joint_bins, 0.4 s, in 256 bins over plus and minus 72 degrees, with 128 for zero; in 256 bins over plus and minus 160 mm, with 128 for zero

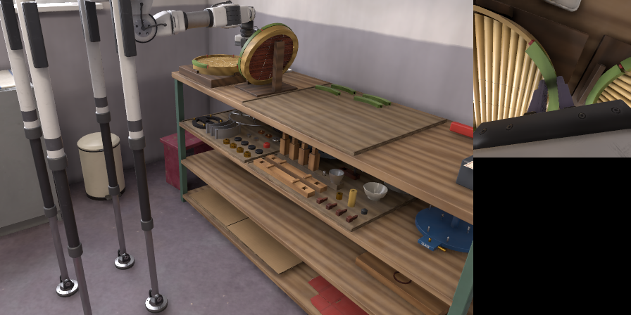R joints 15 94 -99 60 -82 84 17, 878 171 917, 1 1 -100, 46 -89 0, 19. Torso joints 671. Base. Camera -406 -1391 1365, 56 70 -44, 79 -61 2

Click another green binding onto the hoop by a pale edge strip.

127 127 128 126 129 128 127 22 128 128 128 128
